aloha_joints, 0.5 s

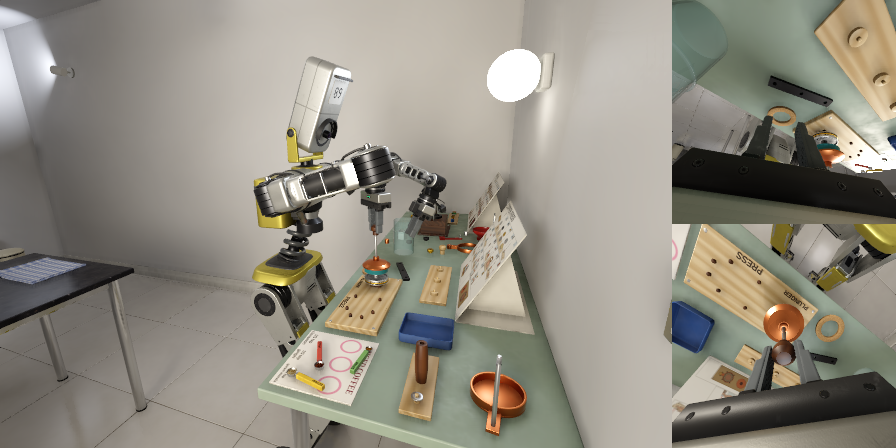R joints 106 8 -89 118 -74 86 -119, 259 33 1017, 0 0 -100, -75 66 0, 29. L joints 102 64 -110 109 -63 87 -110, 333 255 943, -39 -23 -89, 50 -87 0, 32. Torso joints 407. Base. Camera 549 -974 1314, -38 89 -26, 92 38 -5
[1.773, 1.120, -1.927, 1.896, -1.093, 1.527, -1.913, 0.29, 1.850, 0.141, -1.552, 2.056, -1.298, 1.496, -2.078, 0.26, 0.407, 0.000, 0.000, 0.000]

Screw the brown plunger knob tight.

[1.774, 1.120, -1.927, 1.896, -1.093, 1.527, -1.913, 0.29, 1.901, 0.141, -1.591, 2.056, -1.266, 1.447, -1.554, 0.00, 0.407, 0.000, 0.000, 0.000]
